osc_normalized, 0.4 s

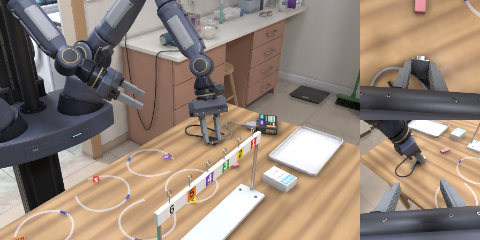R 380 183 150, 54 65 -53, 77 -64 0, 70. L 521 349 18, 41 -16 -90, -36 -93 0, 30. Camera 1187 -345 605, -67 57 -48, 65 76 0

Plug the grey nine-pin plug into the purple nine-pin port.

[0.000, 0.000, 0.000, 0.000, 0.000, 0.000, -0.28, 0.001, 0.093, 0.000, 0.007, -0.007, -0.001, 0.23]
